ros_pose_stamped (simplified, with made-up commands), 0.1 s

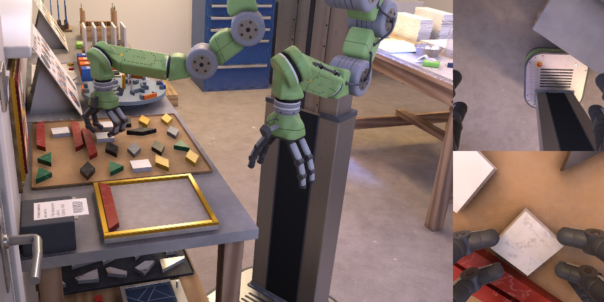R 319 -487 26, 0 0 -100, -23 97 0, 50, tips 18 -33 132, 18 33 132, -18 33 132, -18 -33 132. L 330 205 137, 0 0 -100, 0 -100 0, 126, tips 18 74 147, 18 -74 147, -18 -74 147, -18 74 147. Base. Camera 1304 841 682, -71 -59 -40, -65 76 5
right_pose: {position: {x: 0.3186, y: -0.4873, z: 0.0256}, orientation: {x: -0.115, y: 0.993, z: 0.001, w: 0.002}}
right_gripper: {position: 0.0497}
right_thumb: {thumb_x: 0.0184, thumb_y: -0.0329, thumb_z: 0.1320}
right_index: {index_x: 0.0184, index_y: 0.0328, index_z: 0.1320}
right_middle: {middle_x: -0.0184, middle_y: 0.0328, middle_z: 0.1320}
right_ring: {ring_x: -0.0184, ring_y: -0.0327, ring_z: 0.1319}
left_pose: {position: {x: 0.3296, y: 0.2047, z: 0.1374}, orientation: {x: -1.000, y: 0.000, z: 0.001, w: 0.000}}
left_gripper: {position: 0.1261}
left_thumb: {thumb_x: 0.0184, thumb_y: 0.0740, thumb_z: 0.1466}
left_index: {index_x: 0.0184, index_y: -0.0741, index_z: 0.1465}
left_middle: {middle_x: -0.0184, middle_y: -0.0741, middle_z: 0.1465}
left_ring: {ring_x: -0.0184, ring_y: 0.0741, ring_z: 0.1465}
base: {forward: 0.0000, left: 0.0000, turn_left: 0.000}

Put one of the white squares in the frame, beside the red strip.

right_pose: {position: {x: 0.3200, y: -0.4858, z: 0.0170}, orientation: {x: -0.115, y: 0.993, z: 0.001, w: 0.003}}
right_gripper: {position: 0.0503}
right_thumb: {thumb_x: 0.0184, thumb_y: -0.0332, thumb_z: 0.1323}
right_index: {index_x: 0.0184, index_y: 0.0331, index_z: 0.1325}
right_middle: {middle_x: -0.0184, middle_y: 0.0333, middle_z: 0.1318}
right_ring: {ring_x: -0.0184, ring_y: -0.0330, ring_z: 0.1320}
left_pose: {position: {x: 0.3296, y: 0.2045, z: 0.1374}, orientation: {x: -1.000, y: 0.000, z: 0.001, w: 0.000}}
base: {forward: 0.0001, left: 0.0000, turn_left: 0.000}
